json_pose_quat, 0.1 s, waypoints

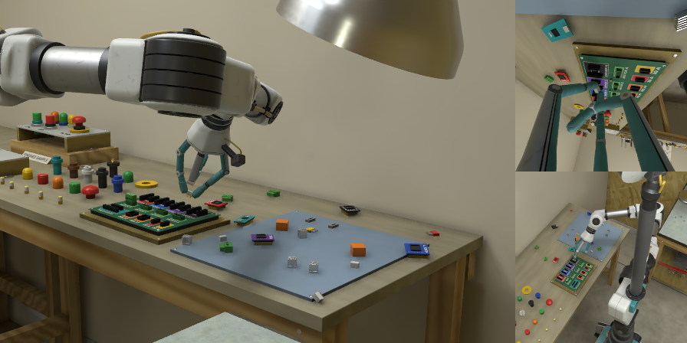R 470 -220 63, 16 55 -82, -89 44 12, 34, tips 0 -13 199, -38 -22 123, -12 6 200. Base. Camera -448 -1244 418, 72 66 -22, 67 -74 2
{"arm": {"position": [0.470, -0.220, 0.063], "rotation": [0.218, -0.491, 0.819, 0.203], "gripper": 0.034, "thumb": [0.000, -0.013, 0.199], "index": [-0.038, -0.022, 0.123], "middle": [-0.012, 0.006, 0.200]}, "base": [0.000, 0.000, 0.000]}

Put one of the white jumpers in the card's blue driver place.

{"arm": {"position": [0.484, -0.164, 0.064], "rotation": [0.231, -0.722, 0.634, 0.154], "gripper": 0.020, "thumb": [0.000, -0.008, 0.198], "middle": [-0.006, -0.002, 0.197]}}
